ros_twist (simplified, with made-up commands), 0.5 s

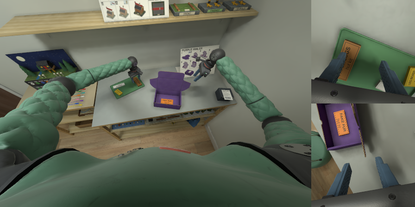R 726 -343 278, 6 34 -94, 99 -16 1, 47. L 870 164 117, -1 0 -100, -64 77 0, 65. Base. Camera 134 -5 887, 51 -2 -86, -3 -100 0

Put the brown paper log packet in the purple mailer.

right_twist: {linear: {x: 0.002, y: -0.002, z: -0.002}, angular: {x: 0.00, y: 0.00, z: 0.00}}
right_gripper: {position: 0.047}
left_twist: {linear: {x: 0.183, y: 0.046, z: -0.046}, angular: {x: 0.00, y: 0.00, z: -0.30}}
left_gripper: {position: 0.061}
cmd_vel: {linear: {x: 0.000, y: 0.000}, angular: {z: 0.002}}
